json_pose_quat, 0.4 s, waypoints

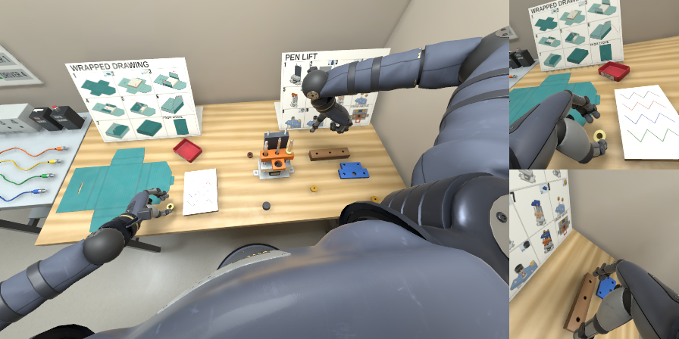R 440 -440 134, 0 0 -100, -33 -94 0, 93, tips 15 -7 124, 23 101 125, 7 101 125, -10 40 66, -21 39 59. L 405 181 56, 12 -41 -90, -99 -12 -8, 36, tips 15 -21 124, 24 -72 125, 6 -72 125, -10 -40 67, -21 -39 60. Base. Head -21 61. Camera 111 -24 643, 46 -18 -87, -36 -93 0
{"right": {"position": [0.440, -0.440, 0.134], "rotation": [0.000, 0.986, -0.168, 0.002], "gripper": 0.093, "thumb": [0.015, -0.007, 0.124], "index": [0.023, 0.101, 0.125], "middle": [0.007, 0.101, 0.125], "ring": [-0.010, 0.040, 0.066], "little": [-0.021, 0.039, 0.059]}, "left": {"position": [0.405, 0.181, 0.056], "rotation": [0.115, 0.724, -0.655, 0.187], "gripper": 0.036, "thumb": [0.015, -0.021, 0.124], "index": [0.024, -0.072, 0.125], "middle": [0.006, -0.072, 0.125], "ring": [-0.010, -0.040, 0.067], "little": [-0.021, -0.039, 0.060]}, "base": [0.000, 0.000, 0.000], "head": [-0.372, 1.058]}

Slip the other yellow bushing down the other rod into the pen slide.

{"left": {"position": [0.406, 0.182, 0.027], "rotation": [0.115, 0.724, -0.654, 0.187], "thumb": [0.015, -0.022, 0.124], "index": [0.024, -0.072, 0.126]}, "head": [-0.370, 1.057]}
